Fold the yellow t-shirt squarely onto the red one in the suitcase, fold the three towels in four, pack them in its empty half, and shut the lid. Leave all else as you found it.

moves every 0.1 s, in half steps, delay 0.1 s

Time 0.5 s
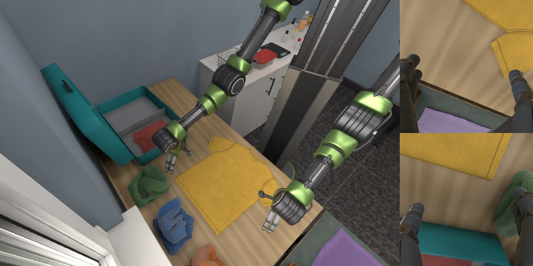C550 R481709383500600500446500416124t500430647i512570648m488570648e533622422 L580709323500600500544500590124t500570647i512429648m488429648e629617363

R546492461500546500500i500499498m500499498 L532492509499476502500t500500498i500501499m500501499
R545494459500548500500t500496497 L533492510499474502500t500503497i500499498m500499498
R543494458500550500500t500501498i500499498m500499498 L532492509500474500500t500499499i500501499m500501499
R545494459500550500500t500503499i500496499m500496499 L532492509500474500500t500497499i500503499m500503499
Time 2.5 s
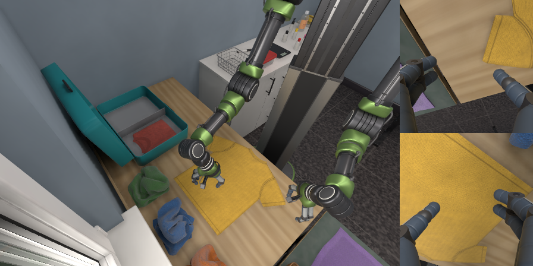C550 R516704350500600501405500532074t500453646i512545646m488545646e550631424 L604704328500600500477500597076t500546645i512453647m488453647e657637383

R546494461500548500500t500504500i500497500m500497500 L532494509500474500500t500496500i500505500m500505500
R546494461500548500500t500513498i500489499m500489499 L529494509500476500500t500495500i500505500m500505500
R545492459497550500500t500501500i500499500m500499500 L529494509500476500500t500496500i500505500m500505500
R545492459497550500500t500509499i500494500m500494500 L530494507500476500500t500495500i500505500m500505500
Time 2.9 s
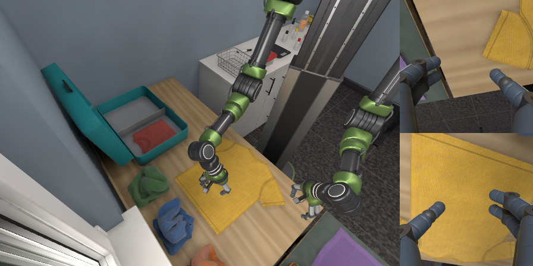C550 R523703344500600501417500555056t500464645i512537646m488537646e555632425 L608703329500600500464500593066t500541645i512458647m488458647e661639387

R545492459497548500500t500501501i500499501m500499501 L532494509500474500500t500495500i500505500m500505500
R545492459500548500500t500508500i500494500m500494500 L532492509500474500500t500495500i500505500m500505500
R545492459500548500500t500500501i500497500m500497500 L532492509500474500500t500495500i500505500m500505500
R546494461500548500500t500505500i500496500m500496500 L530492507500474500500t500495500i500505500m500505500
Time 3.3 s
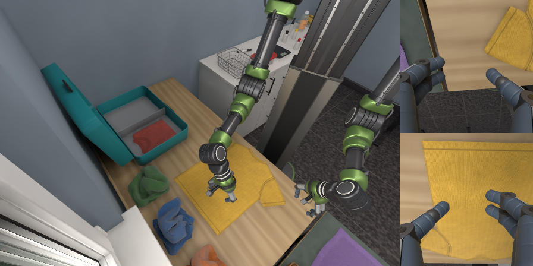C550 R530702337500600501435500576047t500469645i512533646m488533646e559634426 L613702330500600500451500587055t500535645i512463647m488463647e665641391

R546494461499548502500t500512497i500490498m500490498 L529494509500476500500t500496500i500505500m500505500
R545492459499548502500t500501500i500499500m500499500 L530494507500476500500t500495500i500505500m500505500
R545492459499548502500t500510498i500492499m500492499 L529494509500476500500t500496500i500505500m500505500
R538492464500544500500t500496502i500499501m500499501 L528494508500476500500t500496500i500505500m500505500
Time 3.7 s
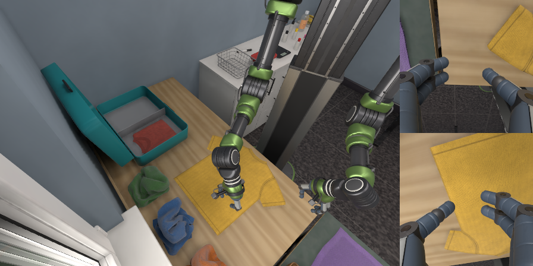C550 R537702330500600501457499590035t500475644i512527646m488527646e563634425 L618701331500600500440500580044t500530645i512469647m488469647e668642395

R533494470500538500500t500504500i500497500m500497500 L523494507500480500500t500496499i500503499m500503499
R522496480498526499500t500495501i500501501m500501501 L516496506500486500500t500488497i500509498m500509498
R515498489 Lt500496499i500503499m500503499
Lt500491498i500507499m500507499
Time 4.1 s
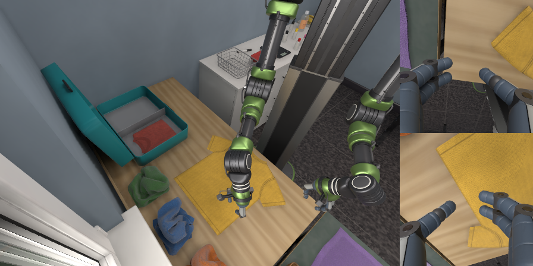C550 R542701326501600501475499597033t500476645i512526646m488526646e565634424 L621701332500600500432500573030t500522644i512475646m488475646e670642398

Lt500506502i500498501m500498501
R500498503
hold
hold
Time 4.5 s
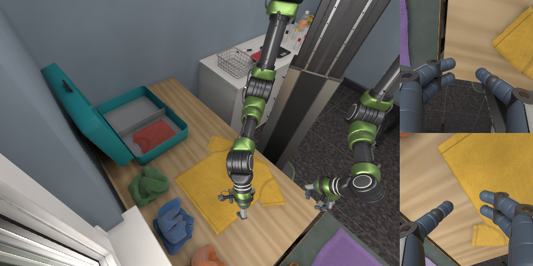C550 R542701325501600500477500597037t500473645i512526647m488526647e565634424 L621701332500600500431500572032t500525645i512475646m488475646e670642398

hold
R500498503
R500496506 L500498503
hold
hold
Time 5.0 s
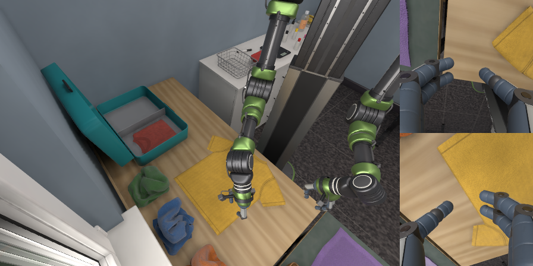C550 R542701326501600500477500597037t500473645i512526647m488526647e565634424 L621701332500600500431500573035t500527646i512475646m488475646e670642398

hold
hold
B500499501
B501492506
B504480515
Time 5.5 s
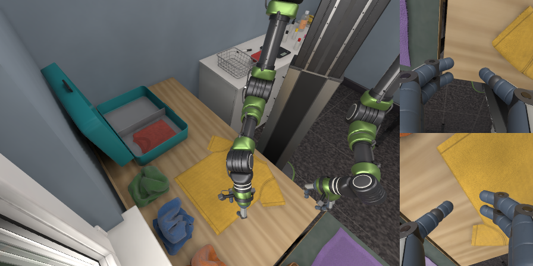C550 R542700325501600500476500597037t500473645i512526647m488526647e565634424 L622701332500600500431500572035t500527646i512475646m488475646e669642399

B506466525
R492500503500500500500 B509454534
B511444541
B513438545
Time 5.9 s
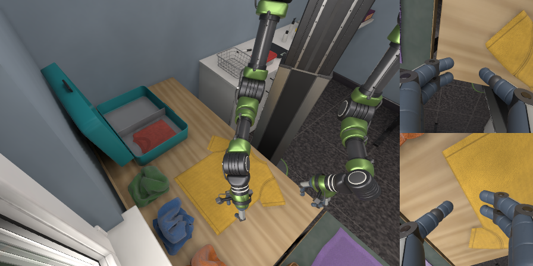C550 R537700323500600501468500595037t500473645i512526647m488526647e551634423 L615701337500600500425500566035t500527646i512475646m488475646e657642407

R499500501 B513435547
B513437547
B512442544
B510450538
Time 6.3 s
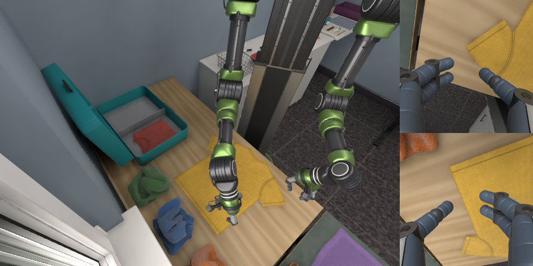C550 R529701318501600501455500590037t500473645i512526647m488526647e530634419 L605700342500600500417500555035t500527646i512475646m488475646e638642417

B508459531
B505471522
B503486511
hold
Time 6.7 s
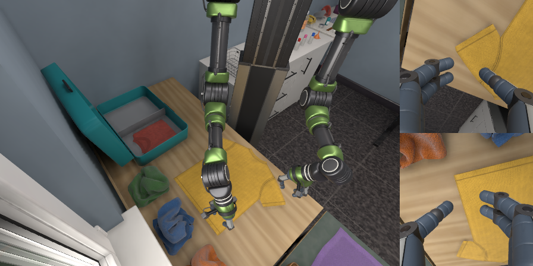C550 R525701315501600501450500586037t500473645i512526647m488526647e520634416 L599701344500600500413500550035t500527646i512475646m488475646e628642421

hold
hold
hold
hold
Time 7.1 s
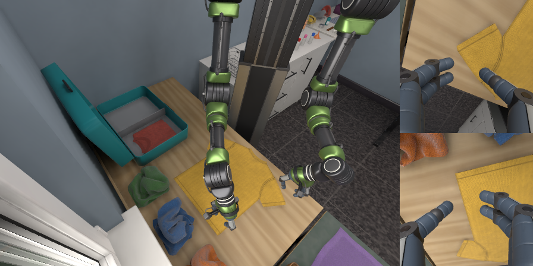C550 R528700315500600501450499586037t500473645i512526647m488526647e521634416 L601701344500600500413500550035t500527646i512475646m488475646e628642421

hold
hold
hold
hold
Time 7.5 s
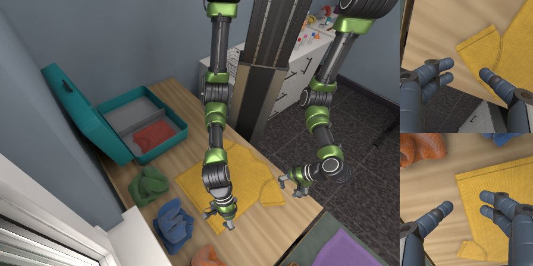C550 R526701315500600501450500586037t500473645i512526647m488526647e520634416 L600701344500600500413500550035t500527646i512475646m488475646e628642421

hold
R501506502e501506497 L501506502e501506497
R499520503e499520496 L498520501e499520496
R498536501e499536496 L498536501e499536496
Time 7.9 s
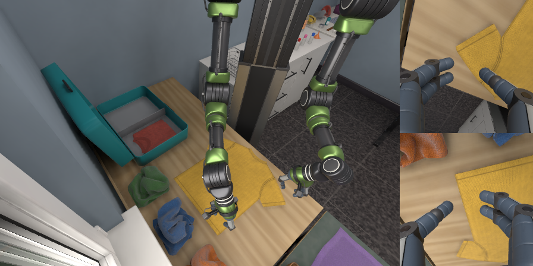C550 R527702315500600501450500586037t500473645i512526647m488526647e521635416 L601702344500600500413500550035t500527646i512475646m488475646e628643421

R498544501e501546497 L498544501e501546497
R500540500e501542497 L501540502e499544498
L501526502
R499510503
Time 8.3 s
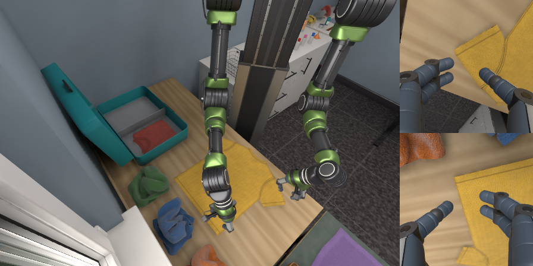C550 R527708315500600501450500586037t500473645i512526647m488526647e521642416 L601708344500600500413500550035t500527646i512475646m488475646e628650421

hold
hold
hold
R501500502
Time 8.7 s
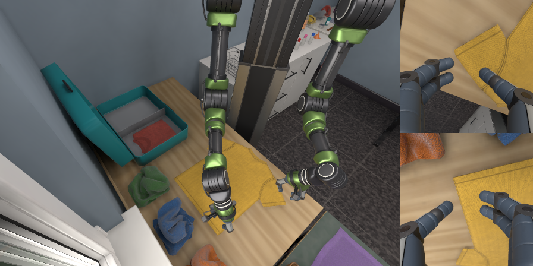C550 R526708315500600501450500586037t500473645i512526647m488526647e520642416 L601709344500600500413500550035t500527646i512475646m488475646e628650421

hold
R501506502 L499506503
R499518503500498500500 L498518504500502500500
R499538503500496500500 L494538506500506500500
R497560502498492501500 L492558505500508500500
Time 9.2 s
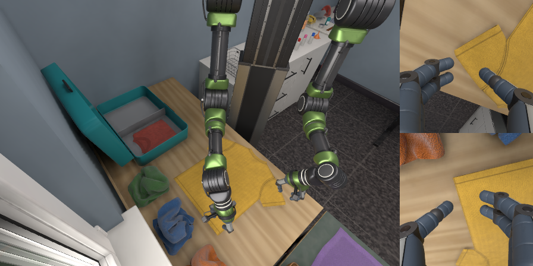C550 R527710315500600501449499586037t500473645i512526647m488526647e520642415 L600710344500600500413500550035t500527646i512475646m488475646e628650421

R498568501498492501500 L491566504500510500500
R497564502498492501500 L491562504
R499546503 L493546504498506501500
hold
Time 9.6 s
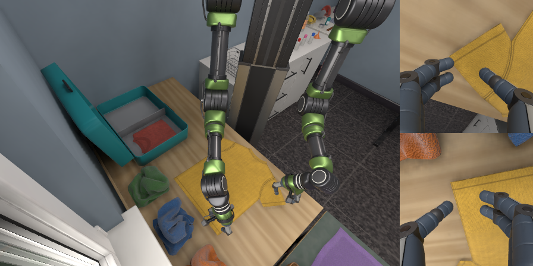C550 R526720315500600500446499584037t500473645i512526647m488526647e520640412 L599720345500600501416500554035t500527646i512475646m488475646e628650419

hold
hold
hold
hold
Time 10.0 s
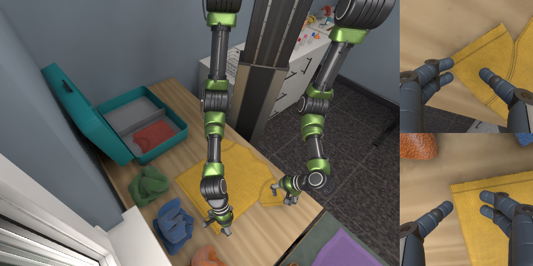C550 R526722315500600500445500584037t500473645i512526647m488526647e520640412 L599722345500600500416500555035t500527646i512475646m488475646e628650419

R498502501 L499504503
R498506501 L499506503
R499512503 L499512506
R501518504 L497516507
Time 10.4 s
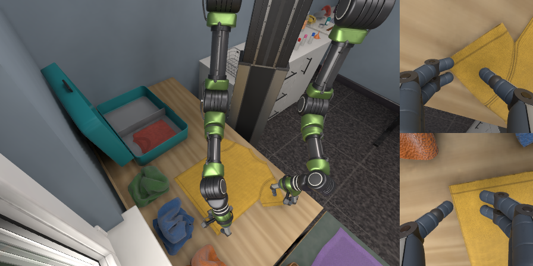C550 R526723315500600500445500584037t500473645i512526647m488526647e520640412 L599723345500600500416500555035t500527646i512475646m488475646e628650419

R501520504 L497520509
R501520504 L497522509
R501520504 L497522509
R499520503 L497522507
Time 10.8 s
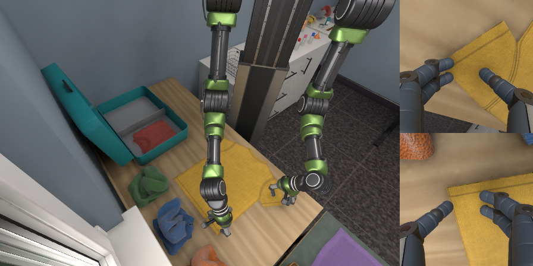C550 R526727315500600500445500584037t500473645i512526647m488526647e520640411 L598727346500600500416500555035t500527646i512475646m488475646e628650419

R499518503 L499518506
R499514503 L499514503
R499508503 L499508503
R499504503
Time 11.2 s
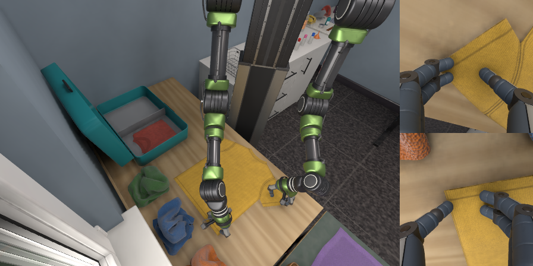C550 R526730315500600500445500584037t500473645i512526647m488526647e520639409 L598730347500600500416500555035t500527646i512475646m488475646e627650419

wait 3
Li500499501
Lt500501500
R499504506 L499504503
R495506508i500499500m500499500 L498506504
Li500499500
